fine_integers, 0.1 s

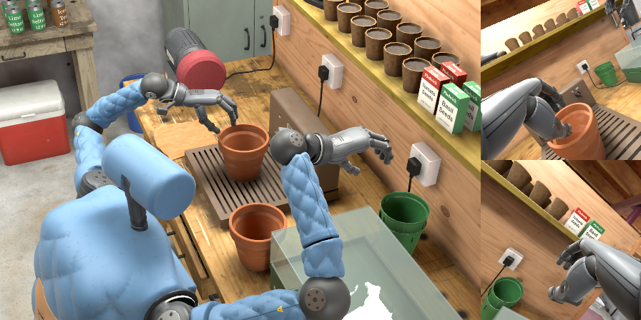R 586 -209 387, 57 -8 -82, 80 -15 58, 46, tips 17 15 123, 26 78 125, 6 79 125, -15 79 121. L 496 278 222, 40 -33 -86, -80 33 -50, 34, tips 17 -21 124, 26 -72 125, 6 -72 125, -15 -72 121. Camera -195 -1037 1237, 39 69 -61, 87 -49 0
58640,-20864,38706,20187,16834,5564,4650,1680,1531,12321,2637,7802,12493,560,7860,12464,-1544,7881,12117,49605,27798,22188,-15569,24219,-7584,3422,1676,-2134,12376,2582,-7219,12489,560,-7194,12468,-1483,-7202,12095

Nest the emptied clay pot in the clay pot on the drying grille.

58540,-20929,38741,20189,16827,5572,4681,1691,1568,12320,2670,7745,12491,560,7795,12459,-1571,7834,12116,49333,25477,22009,-17688,24205,-7314,2515,1676,-2334,12376,2582,-7019,12489,560,-7094,12468,-1520,-7120,12098
